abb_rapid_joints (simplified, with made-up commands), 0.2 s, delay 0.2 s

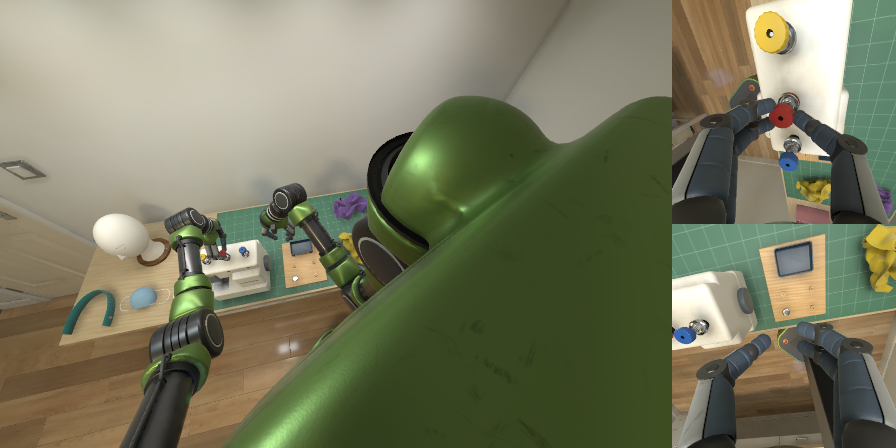R joints 11 -1 116 33 -90 131, 486 -242 1095, 0 0 -100, -70 -71 0, 28, tips 0 -23 146, 12 22 147, -12 22 147. L joints -26 41 48 12 -65 152, 643 -66 1043, -16 18 -97, 61 -76 -24, 17, tips 0 17 144, 12 -17 146, -12 -16 146. Torso joints 841. Base. Camera 78 -56 1832, 33 -41 -85, -78 -62 0
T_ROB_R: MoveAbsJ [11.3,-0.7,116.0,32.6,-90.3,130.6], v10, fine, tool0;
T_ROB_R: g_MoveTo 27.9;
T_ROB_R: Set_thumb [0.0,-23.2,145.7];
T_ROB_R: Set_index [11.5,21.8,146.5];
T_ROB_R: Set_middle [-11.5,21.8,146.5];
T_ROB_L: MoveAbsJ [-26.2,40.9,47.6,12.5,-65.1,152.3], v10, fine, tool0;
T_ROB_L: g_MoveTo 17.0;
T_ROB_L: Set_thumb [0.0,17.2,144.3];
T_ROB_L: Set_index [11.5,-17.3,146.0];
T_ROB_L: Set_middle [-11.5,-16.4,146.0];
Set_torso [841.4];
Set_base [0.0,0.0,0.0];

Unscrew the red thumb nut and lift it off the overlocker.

T_ROB_R: MoveAbsJ [11.3,-0.6,115.9,32.6,-90.2,130.6], v10, fine, tool0;
T_ROB_R: g_MoveTo 28.0;
T_ROB_R: Set_thumb [0.0,-23.1,145.9];
T_ROB_R: Set_index [11.5,22.3,146.6];
T_ROB_R: Set_middle [-11.5,22.3,146.6];
T_ROB_L: MoveAbsJ [-26.4,40.9,47.7,14.8,-66.7,144.3], v50, fine, tool0;
T_ROB_L: g_MoveTo 24.3;
T_ROB_L: Set_thumb [0.0,21.7,144.6];
T_ROB_L: Set_index [11.5,-21.7,146.3];
T_ROB_L: Set_middle [-11.5,-20.8,146.4];
